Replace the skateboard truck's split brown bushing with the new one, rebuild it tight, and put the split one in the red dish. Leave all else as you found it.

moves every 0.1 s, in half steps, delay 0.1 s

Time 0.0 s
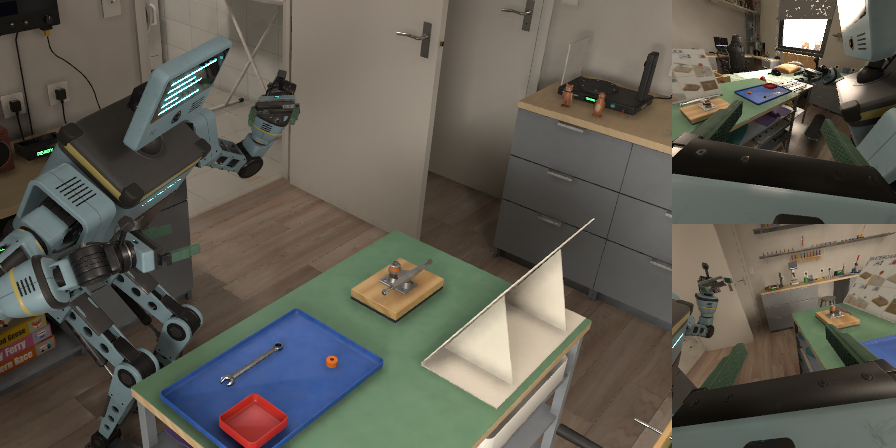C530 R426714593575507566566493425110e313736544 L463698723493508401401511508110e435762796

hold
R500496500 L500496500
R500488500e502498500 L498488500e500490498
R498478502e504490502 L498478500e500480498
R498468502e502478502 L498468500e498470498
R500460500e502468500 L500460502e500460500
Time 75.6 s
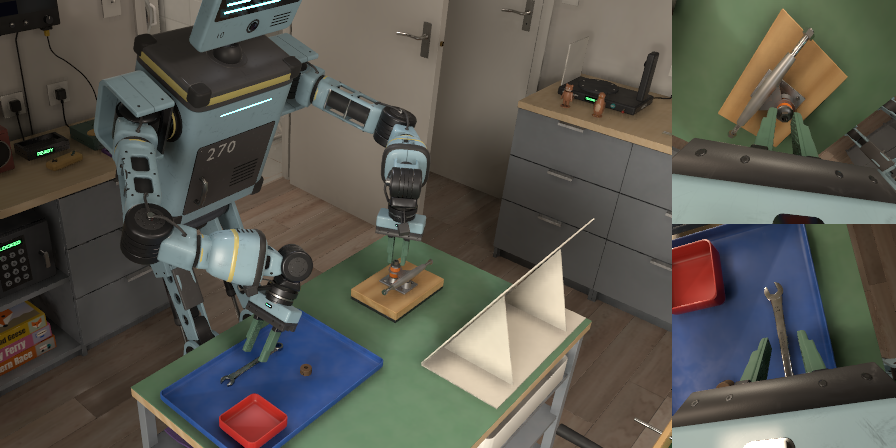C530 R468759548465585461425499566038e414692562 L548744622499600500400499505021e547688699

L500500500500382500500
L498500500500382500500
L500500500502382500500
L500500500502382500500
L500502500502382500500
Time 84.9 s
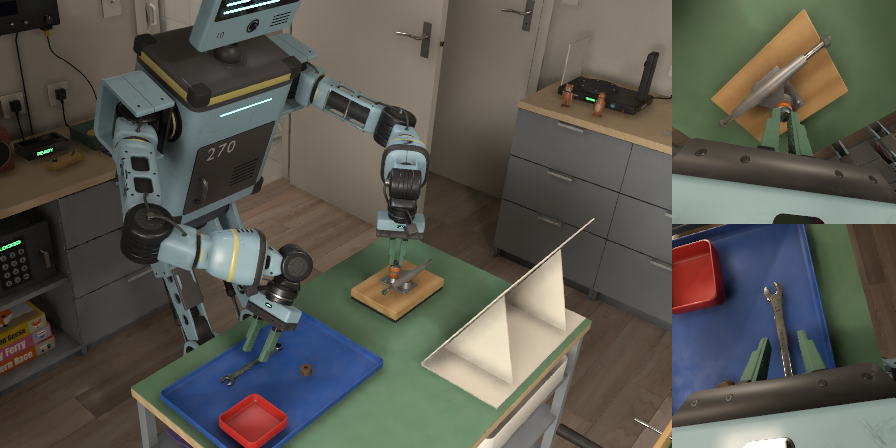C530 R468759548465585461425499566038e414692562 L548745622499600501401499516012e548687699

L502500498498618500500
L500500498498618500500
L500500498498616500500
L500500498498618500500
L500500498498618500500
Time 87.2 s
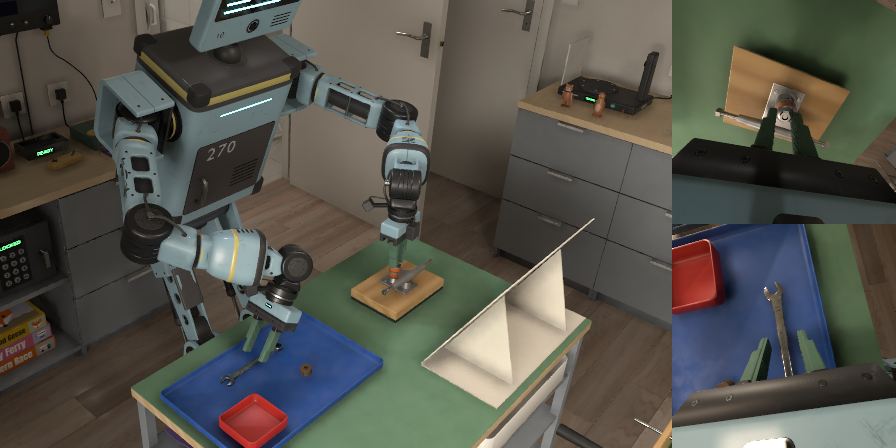C530 R468759548465585461425499566038e414692562 L548745622500600500538500593021e548683699

L500500500500384500500
L500500500500382500500
L500500500500382500500
L500502500502382500500
L500500500502382502500
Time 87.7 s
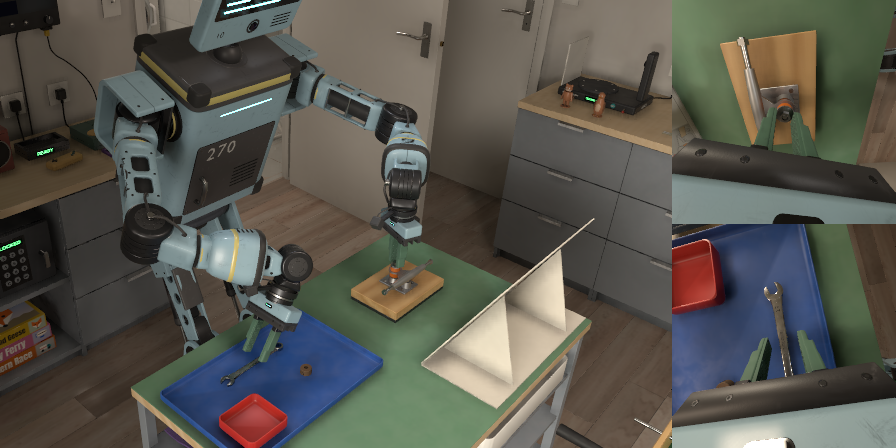C530 R468759548465585461425499566038e414692562 L548745622500600500434500575021e548685699

L500500500500382500500
L500500500500382500500
L500500502502382500500
L500500500502382500500
L500500500500382500500
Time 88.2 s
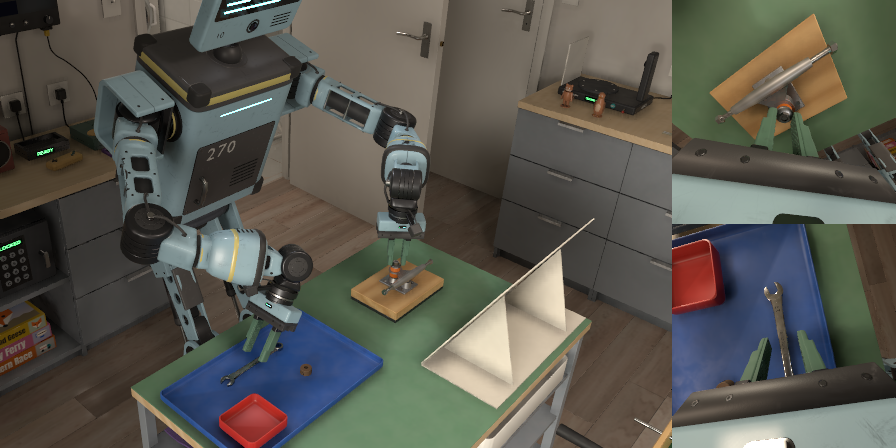C530 R468759548465585461425499566038e414692562 L548745622499600500404499472021e547688699

L500502500502382500500
L500500500502382500500
L500500500502382500500
L500500500502382500500
L500500500502384500500
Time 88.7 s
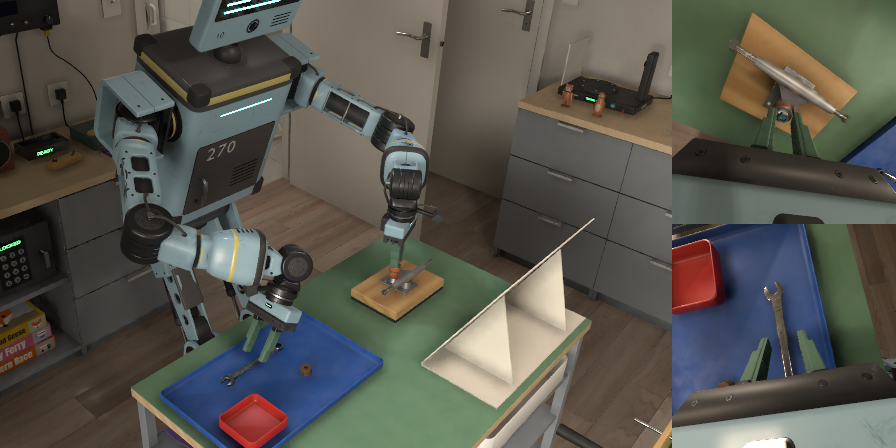C530 R468759548465585461425499566038e414692562 L548745622499600500473500404021e546691699

L500500500500384500500
L500502500502382500500
L500500500502388500500
L500500500500428500500
L498500500500474500500
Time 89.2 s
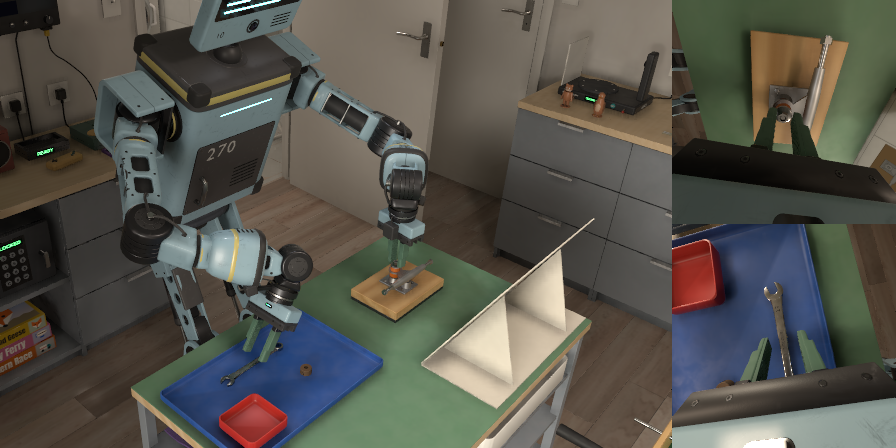C530 R468759548465585461425499566038e414692562 L548745622499600500573501432021e545695699

hold
L500500500
L502500500500504500485
L502500500500530500500
L502500500498562498500
